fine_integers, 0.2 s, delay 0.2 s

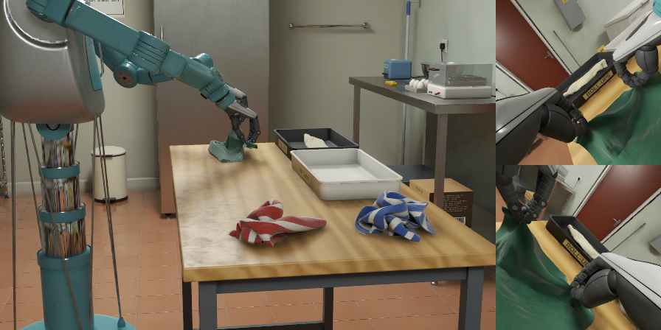R 577 -85 51, 3 4 -100, 99 14 4, 0, tips 15 46 122, 21 57 125, 4 56 124. L 569 77 89, 5 -14 -99, -99 14 -7, 0, tips 16 -45 123, 21 -55 126, 4 -51 123. Base. Camera 305 -2220 437, 13 97 -21, 99 -13 -1
57684,-8522,5058,-20561,-23674,-853,0,1496,4563,12179,2118,5725,12504,439,5587,12394,56930,7734,8937,20096,-23347,2153,0,1556,-4452,12272,2083,-5451,12566,353,-5087,12279,0,0,0

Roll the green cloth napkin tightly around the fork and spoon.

55961,-8516,6592,-20511,-23590,-1288,0,1803,6460,11262,1996,3978,11790,455,5013,12120,55126,7698,9554,20059,-23351,2171,0,1801,-6516,11289,1954,-3533,11681,411,-4699,12080,-10,-1,0
